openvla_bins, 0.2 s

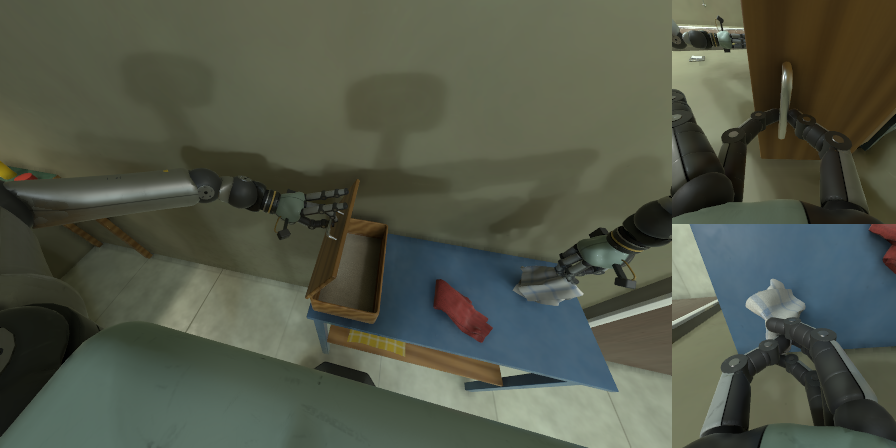R 638 134 615, 0 62 79, -98 -17 14, 0, tips 0 -2 141, 23 -9 141, 0 11 149, -23 -11 141. L -15 -8 608, 90 29 33, -43 48 77, 5, tips 0 12 145, 23 -103 129, 0 -11 147, -23 -101 131. Base. Camera 727, 0 -62 -79

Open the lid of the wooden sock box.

128 123 121 128 128 128 0 128 128 128 128 128 128 128 128 128 128 128 128 107 123 131 122 149 110 0 128 128 128 128 128 128 128 128 128 128 128 128 128 128 128
